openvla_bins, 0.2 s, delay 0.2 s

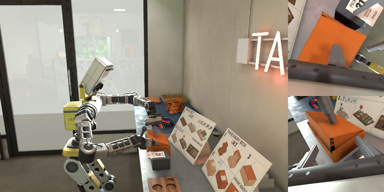R 41 309 1509, 46 21 86, 89 -4 -46, 100. L 82 271 1590, 17 97 -17, -93 10 -37, 0. Base. Camera 757, -2 -97 -22

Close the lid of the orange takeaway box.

128 128 128 128 128 128 231 128 128 128 128 128 128 0 128 128 128
